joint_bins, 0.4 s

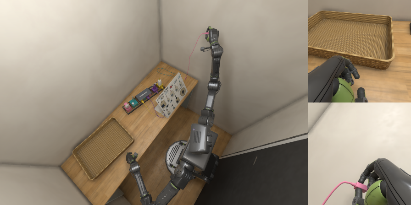R joints 133 75 -59 66 24 -62 19, 337 -768 691, 57 -68 -47, 16 -47 87, 2, tips 17 34 107, 19 56 108, 7 45 62, -10 43 56, -22 42 51. L joints 42 75 -49 114 66 -49 69, 478 281 98, 4 -54 -84, -95 -29 13, 11, tips 17 -29 106, 17 -66 108, 6 -44 74, -10 -40 66, -21 -39 60. Torso joints 446. Base. Camera 155 274 1449, 28 -36 -89, -86 -50 -7

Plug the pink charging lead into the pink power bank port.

128 128 128 128 128 128 128 0 128 128 128 128 128 128 128 128 128 128 128 128 128 128 128 128 128 128 128 128 128 128 29 128 128 128 128 128 128 128 128 128 128 128 128 128 128 128 128 128 128 128
